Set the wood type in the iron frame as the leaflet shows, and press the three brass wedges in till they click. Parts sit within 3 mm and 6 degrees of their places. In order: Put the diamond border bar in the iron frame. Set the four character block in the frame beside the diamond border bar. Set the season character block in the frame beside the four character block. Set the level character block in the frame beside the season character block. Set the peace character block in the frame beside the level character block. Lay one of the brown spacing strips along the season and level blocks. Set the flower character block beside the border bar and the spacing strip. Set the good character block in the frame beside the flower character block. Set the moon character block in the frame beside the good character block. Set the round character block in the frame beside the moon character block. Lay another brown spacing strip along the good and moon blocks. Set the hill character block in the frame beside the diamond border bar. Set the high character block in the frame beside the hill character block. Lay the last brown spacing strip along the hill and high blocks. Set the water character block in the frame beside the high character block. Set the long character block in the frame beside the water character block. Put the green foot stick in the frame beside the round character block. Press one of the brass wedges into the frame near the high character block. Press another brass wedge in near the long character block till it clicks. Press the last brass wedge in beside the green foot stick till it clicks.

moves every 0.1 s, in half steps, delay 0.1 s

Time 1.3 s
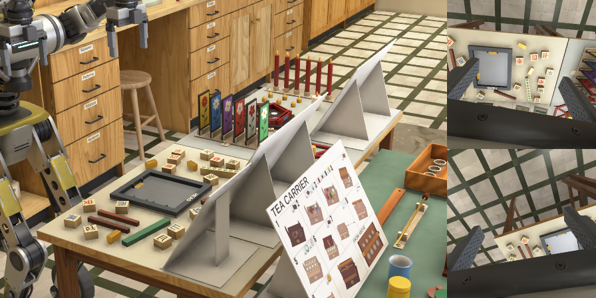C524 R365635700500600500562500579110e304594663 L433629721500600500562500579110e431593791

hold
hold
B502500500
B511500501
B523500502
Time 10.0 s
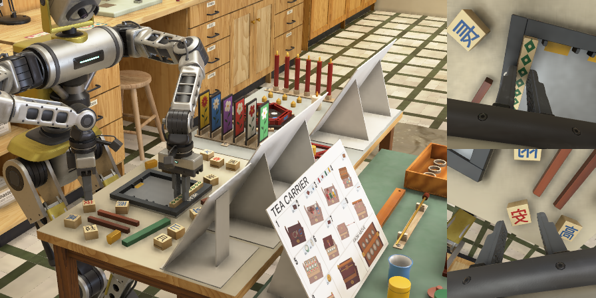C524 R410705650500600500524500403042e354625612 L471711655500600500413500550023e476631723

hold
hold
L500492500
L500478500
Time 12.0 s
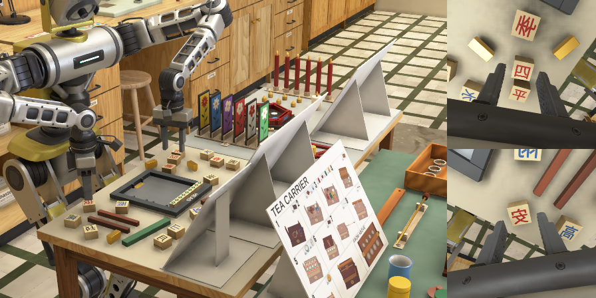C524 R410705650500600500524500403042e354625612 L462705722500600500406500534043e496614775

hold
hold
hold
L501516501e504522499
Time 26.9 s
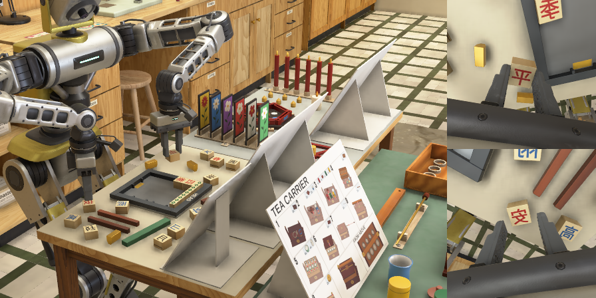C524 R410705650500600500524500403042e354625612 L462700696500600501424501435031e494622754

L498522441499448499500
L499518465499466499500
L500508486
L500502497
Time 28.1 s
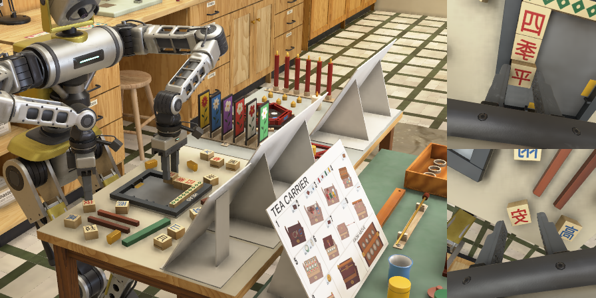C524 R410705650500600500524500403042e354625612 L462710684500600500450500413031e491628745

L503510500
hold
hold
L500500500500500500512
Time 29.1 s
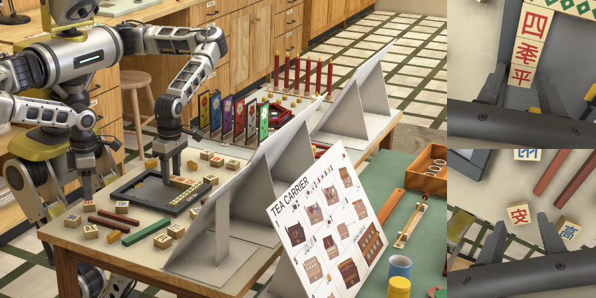C524 R410706650500600500524500403042e354626612 L462711685500600500450500413043e491628745

R500536503 L511464497500512500500
R500530500500502500500 L523464492500526500500
R500516500 L545466484500550500500
L567466477500574500500
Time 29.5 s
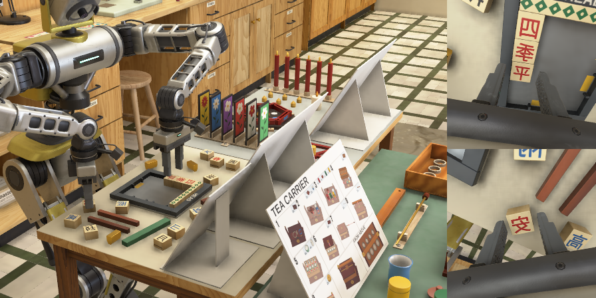C524 R410713650500600500523500403042e356630612 L466704683500600500438500421043e492625747

L578468471500588500500
L582472470500594500500
L582476470501596499500
L582480470501596499500
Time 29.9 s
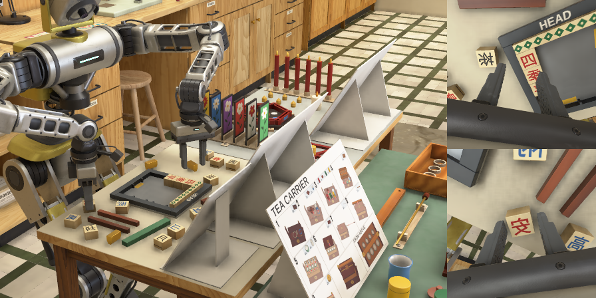C524 R410713650500600500523500403042e356630612 L483697677500600500403500474043e492626747

L582486470500596500500
L585490470499596499500
L579496473499592499500
L571500475500582500500
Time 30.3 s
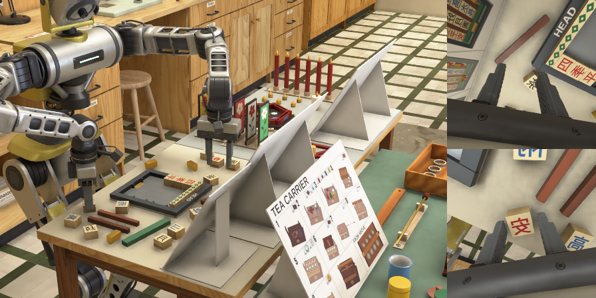C524 R410713650500600500523500403042e356630612 L501694671500600500410500543043e489630740

L555506479500566500500
L540510483499548499500
L521508490499526499500
hold
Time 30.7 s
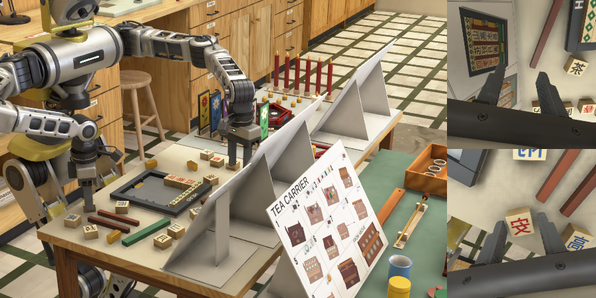C524 R410713650500600500523500403042e356630612 L511696667499600500436499577043e485634734

hold
hold
R500500500500500500481
hold
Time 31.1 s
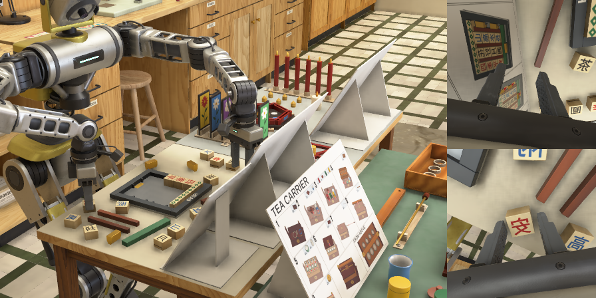C524 R410713650500600500523500403042e356630612 L512696667499600500437500578043e485633734

hold
hold
R500498500500500500492
R500484500
R503464503
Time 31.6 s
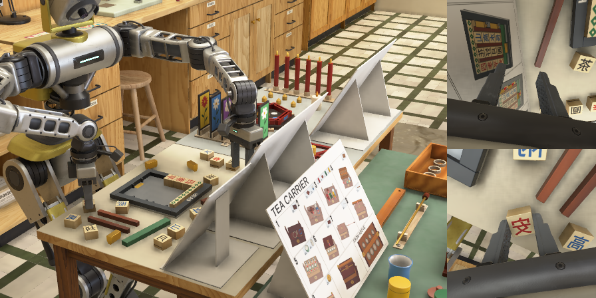C524 R410712650500600500523500403031e355630612 L512696667500600500437500578043e485633734

R513446510500506500500
R527438521500514500500 L501500501
R550450543500524500500
R574472562500534500500e616470513
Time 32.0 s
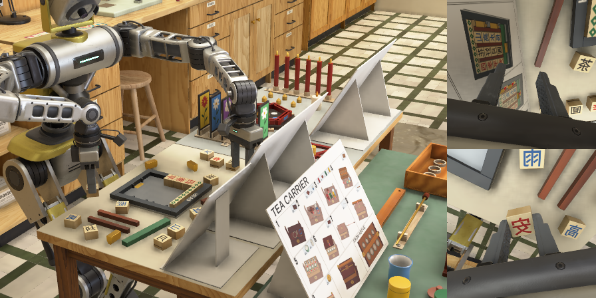C524 R416700655500600500513500401031e361625612 L512695667500600500437500578043e485633734

R585488573499542501500
R591492576500544500500
R592498580501544499500
R593506577501544499500
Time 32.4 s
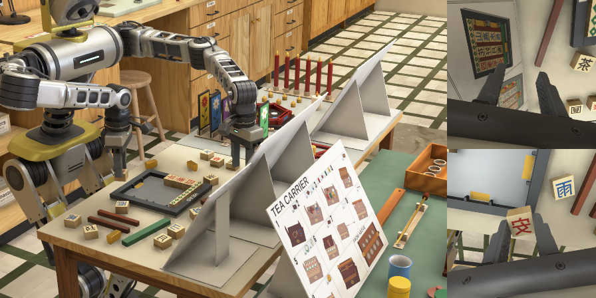C524 R435698672500600500482500402031e390622619 L512696667500600500437500578043e485633734

R588514573500542500500e604508561
R580518567500540500500
R563522553500532497500
R545522537500522497500
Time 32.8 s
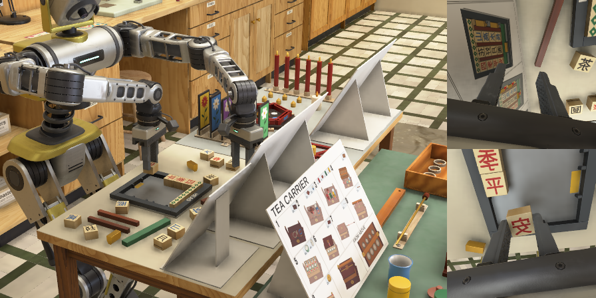C524 R451702686499600500455499411031e409625632 L512696667500600500437500578043e485633734

R524516516
R508506503500504500500
hold
hold
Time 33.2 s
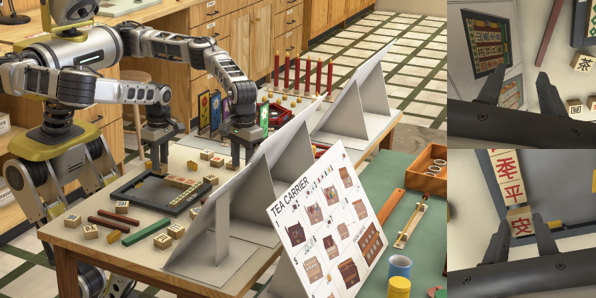C524 R455704688500600500450500413031e412626634 L512696667500600500437500578043e485633734

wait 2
R503510500
R503520500
R503526500
R504528501
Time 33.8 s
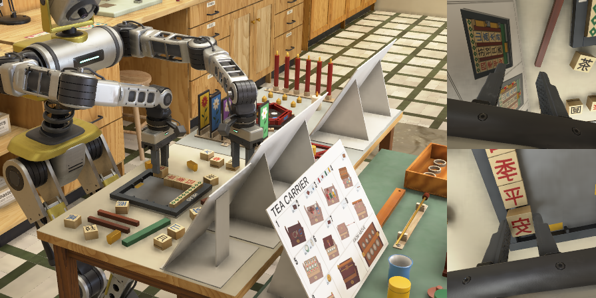C524 R455707688499600500450500413031e413628635 L512696667500600500437500578043e485633734

R504524501
R504518501
R503510500500500497500
hold
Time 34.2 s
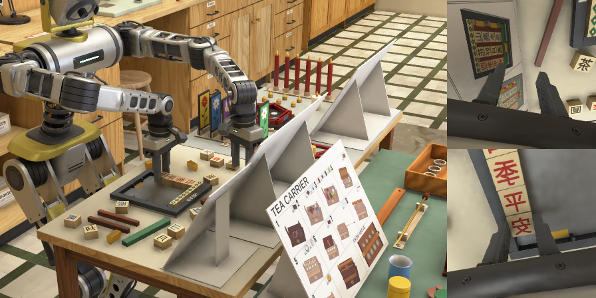C524 R456711689500600500450500413031e414631636 L512696667500600500437500578043e485633734

hold
hold
R501500499500500500512 L500500500500500500480
hold
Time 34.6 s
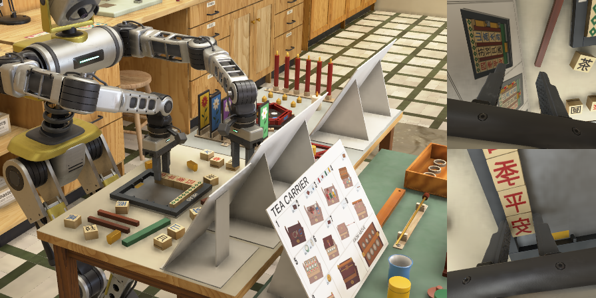C524 R456711689500600500450500413031e414631635 L512696667500600500437500578041e485633734

hold
hold
R500492500
R500478500
R494468491500504500500 L489502497
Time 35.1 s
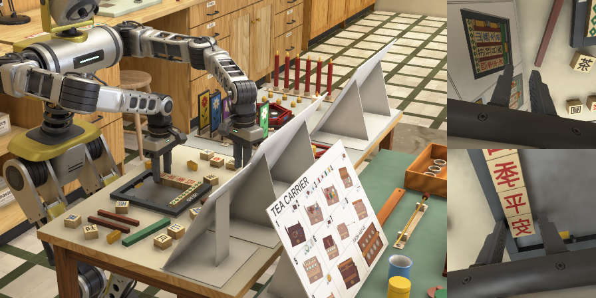C524 R456710688500600500450500413043e413630635 L512696667500600500437500578023e485633734

R485468473499508501500 L470508493
R471474447500516500500 L448522490
R460478425500522500500 L427540485
R450482409501526501500e420482444 L422550484
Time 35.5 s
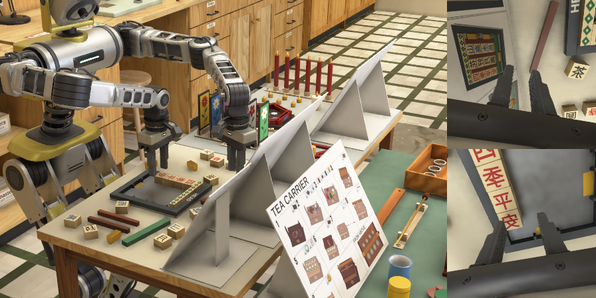C524 R452704681501600500443500418043e404626627 L504699665500600500437500578023e486635734

R447486403501528501500e406482444 L437552487
R446490399500528500500e402488451 L462538493e493510493
R446492399499528501500 L484518498
R446496399499528501500
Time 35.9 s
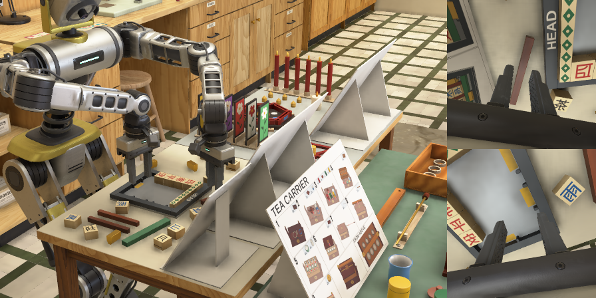C524 R440701659501600500427501431043e383623616 L492708663500600500437500578023e485637733

R446502399499528501500 L500500500500500500500
R445504398500530500500
R445506398500530500500
R446510402499528501500e418508496 L500500500
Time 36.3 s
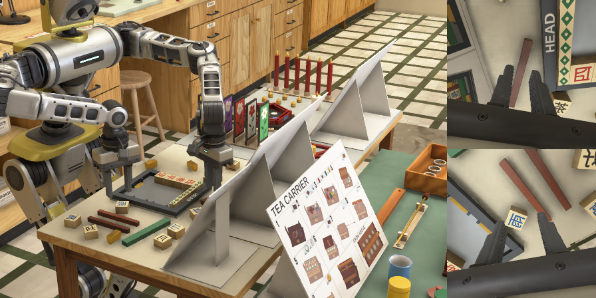C524 R428701637501600501414501449043e361626612 L492708663500600500437500578023e485637733

R451514408499526501500
R460516422500522500500
R468520442500516500500
R479514464499510501500
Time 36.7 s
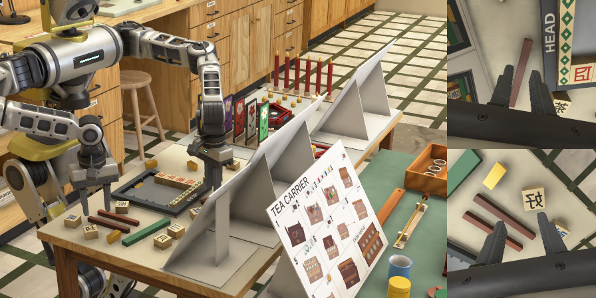C524 R419704621500600501407501463043e351627612 L492708663500600500437500578023e485637733

R492506486
hold
R500500500
hold
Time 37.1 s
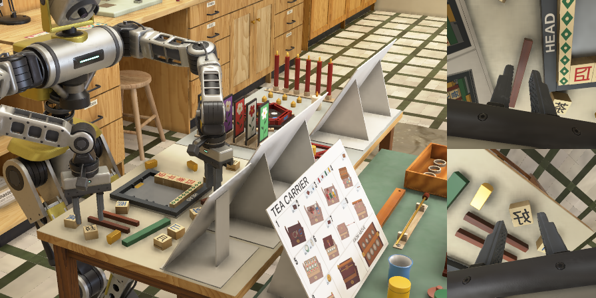C524 R417705616500600500405500468043e348629612 L492708663500600500437500578023e485637733

L500508500
L499526499
L497538500
L497536500
L500526500
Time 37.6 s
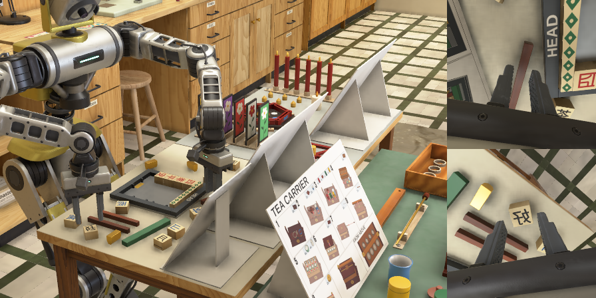C524 R417705616500600500405500468043e348629612 L492714663500600500437500578023e484641732

hold
hold
hold
L501500501
hold
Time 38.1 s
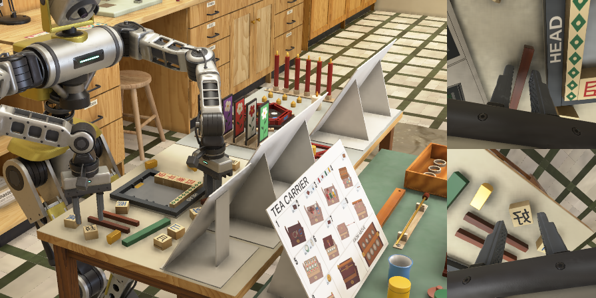C524 R417705616500600500405500468043e348629612 L492716663500600500437500578023e483641732

L501500501
hold
hold
hold
L500500500500500500484
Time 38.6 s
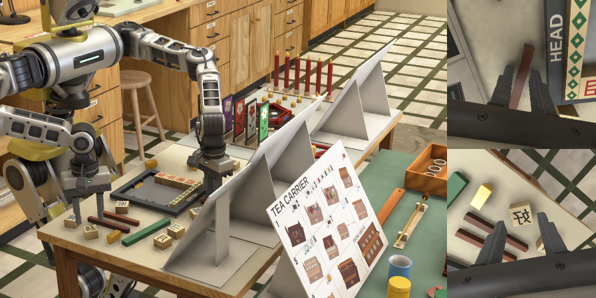C524 R417705616500600500405500468043e348629612 L492716663500600500437500578023e484641732

hold
hold
hold
L500490500500500500496
L500474500
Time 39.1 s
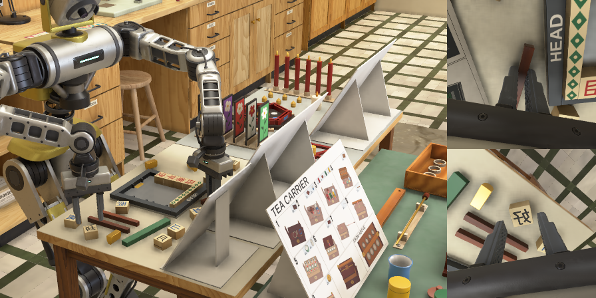C524 R417705616500600500405500468043e348629612 L492716663500600500437500578011e484641732

L494454503500506500500
L482436507500518500500
L459440518500538500500
L433464529500562500500
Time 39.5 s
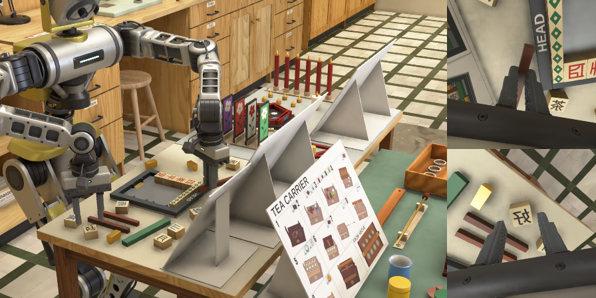C524 R417705616500600500405500468043e348629612 L488704665500600499449501586011e487634736

L415488536501580501500
L406498539501590501500
L403504539501590501500
L411510537500584500500
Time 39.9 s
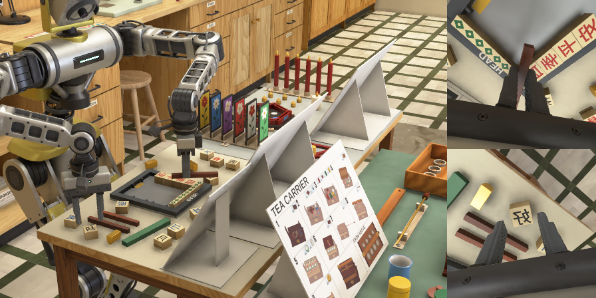C524 R417705616500600500405500468043e348629612 L469702673500600500509500600011e489631740

L423518530501572501500
L442524523501554501500
L464520515501534501500
L484510507500514500500
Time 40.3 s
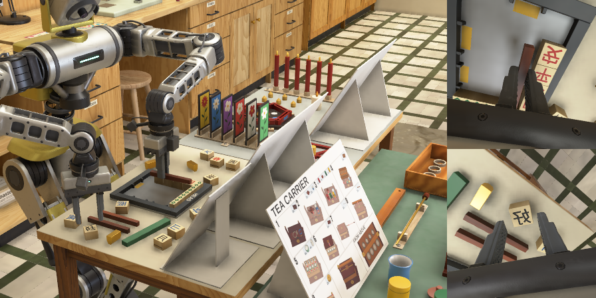C524 R417705616500600500405500468043e348629612 L456706678500600500549500587011e489633740

hold
hold
hold
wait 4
L500512497
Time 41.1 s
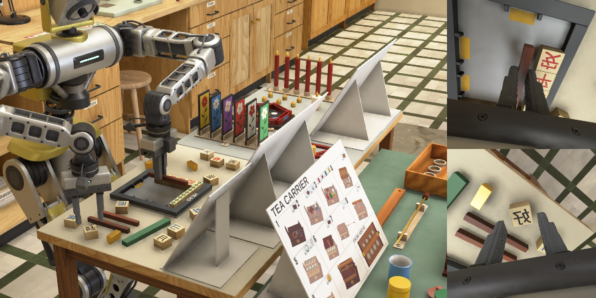C524 R417705616500600500405500468043e348629612 L455707678500600500550500587011e489633739

L500524497
L501530499
L503528500
L501524501
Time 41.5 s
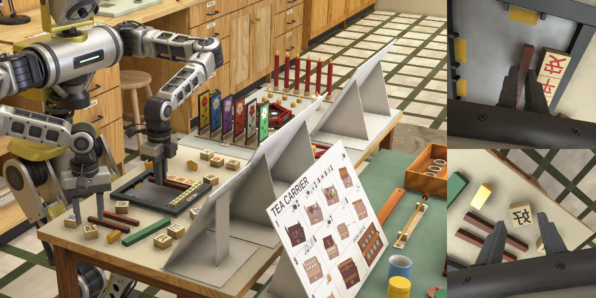C524 R417705616500600500405500468043e348629612 L456712678500600500550500587011e488636739

L501516499
hold
L501502499
hold
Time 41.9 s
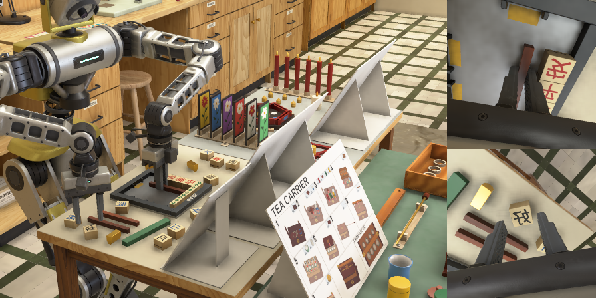C524 R417705616500600500405500468043e348629612 L456714678500600500550500587011e488638738

hold
L499500501500500500510
L499500501500500500504
L500500500
hold
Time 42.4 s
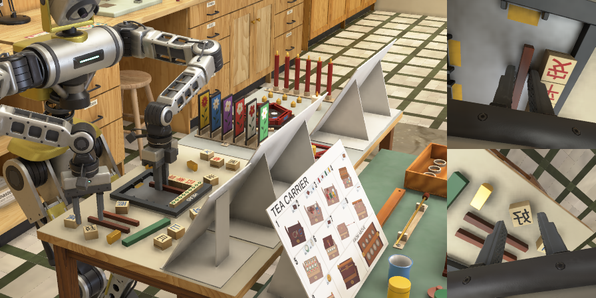C524 R417705616500600500405500468043e348629612 L456715678500600500550500587015e488638738

L500498500
L500486500
L503470500
L516454504
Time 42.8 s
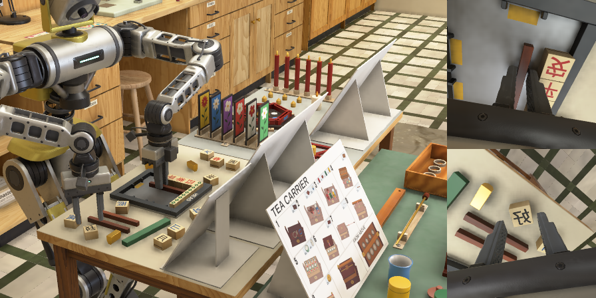C524 R417705616500600500405500468043e348629612 L456711678500600500550500587015e489636739

L532446510
L563458522500498500500
L593474532
L610484538500498500500e525482565
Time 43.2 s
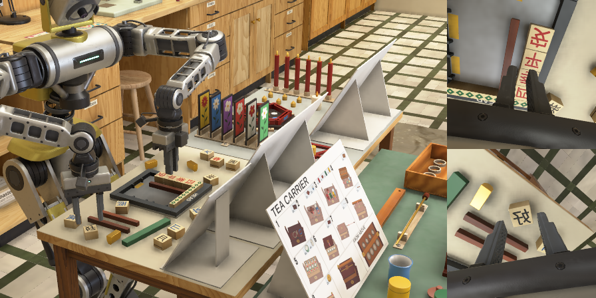C524 R417705616500600500405500468043e348629612 L466703681500600500549500587015e491632744

L616486538500498500500e521486564
R500500500 L617492539
L618498541500496500500
L618504541
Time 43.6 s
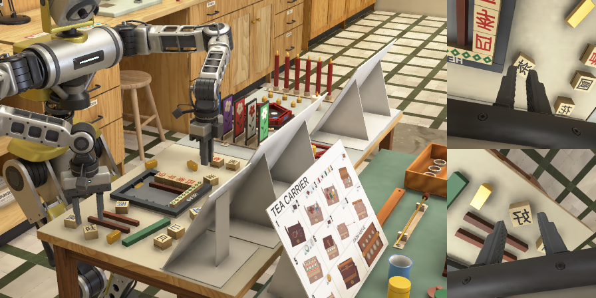C524 R417705616500600500405500468043e348629612 L491701689500600499548501588015e496630758

L616506538501498499500
L609512537501498499500
L599516535
L579518529
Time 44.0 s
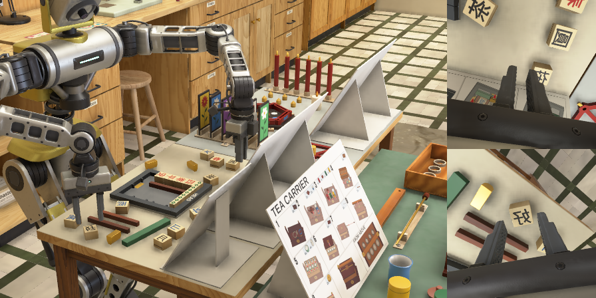C524 R417705616500600500405500468043e348629612 L517703699500600500546500589015e498633766

L555518519
L528514509
hold
hold
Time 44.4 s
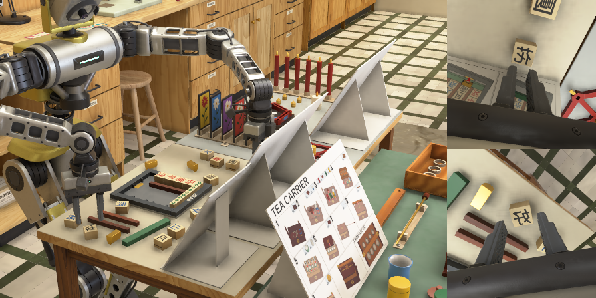C524 R417705616500600500405500468043e348629612 L525706701500600500546500589015e498635766

L500500500500498500500
hold
hold
L486506506500500500528
L474514511
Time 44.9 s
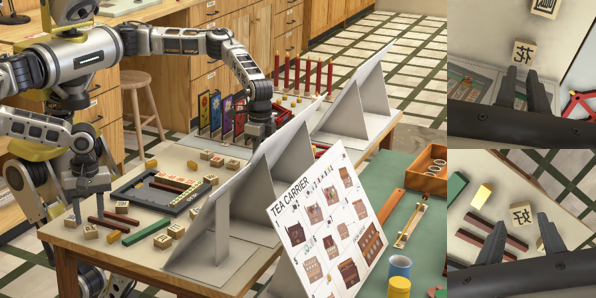C524 R417705616500600500405500468043e348629612 L525706701500600500546500589015e498635767

L477520511500498500500
L487522507
L494524503
L499524499
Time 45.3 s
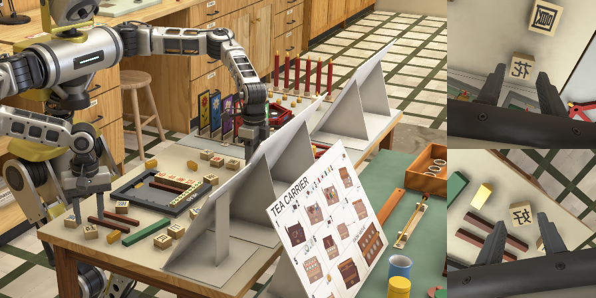C524 R417705616500600500405500468043e348629612 L521710703500600500545500589043e498637769

L500516497
hold
hold
hold
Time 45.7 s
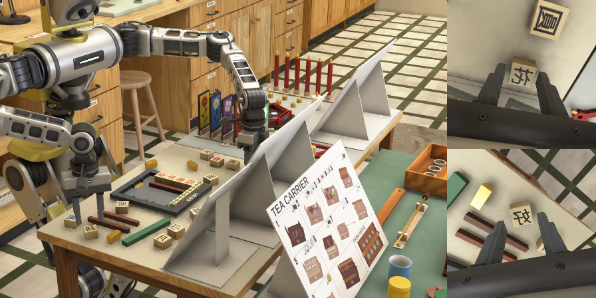C524 R417705616500600500405500468043e348629612 L521713703500600500545500589043e498638769

L500500500500500500481
hold
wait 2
L500490500500500500492
L500474500
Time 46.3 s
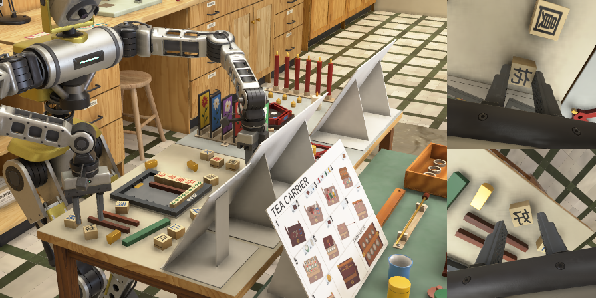C524 R417705616500600500405500468043e348629612 L521713703500600500545500589031e498638769

L496456499500492500500
L489444491500480500500e500466500
L473448479500456500500
L455466466500426500500
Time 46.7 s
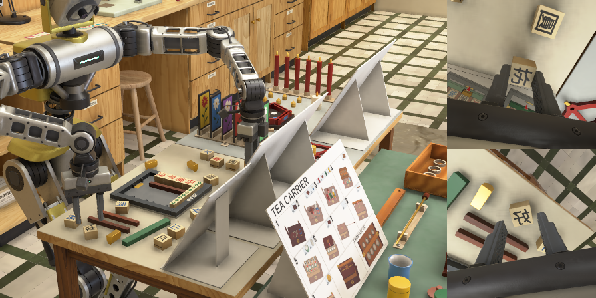C524 R417705616500600500405500468043e348628612 L519703702500600500535500594031e498632769

L441482457501404501500
L437486453500394500500
L434490450500390500500e491482459
L434494450500388500500
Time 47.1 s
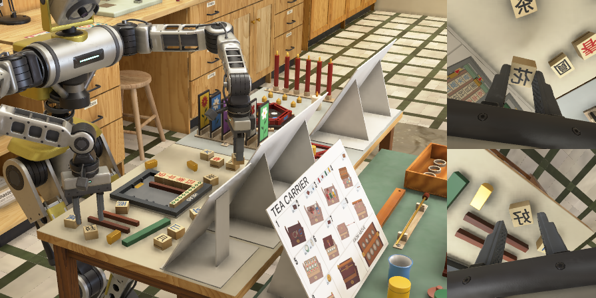C524 R417706616500600500405500468043e348628612 L508699694500600500475500597031e497630764

L435494451500388500500
L435496451499388501500
L435502451499388501500
L434506450500388500500
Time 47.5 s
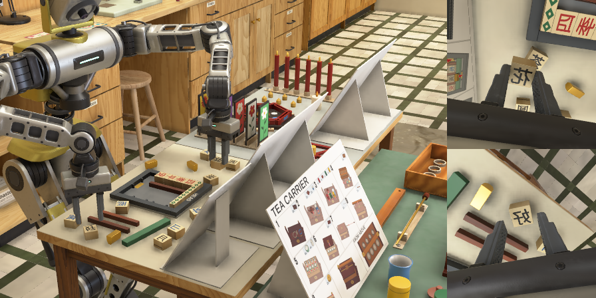C524 R417705616500600500405500468043e348629612 L492698682500600500408500538031e494627751

L434508450500388500500
L433510451500388500500
L435512454500392500500
L441514457500398500500e468496445
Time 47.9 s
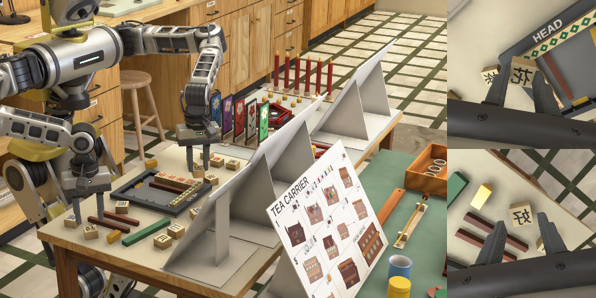C524 R417705616500600500405500468043e348629612 L478700671500600500409500459031e488627739

L452516463499414499500
L464516471499434499500
L476514481500458500500
hold
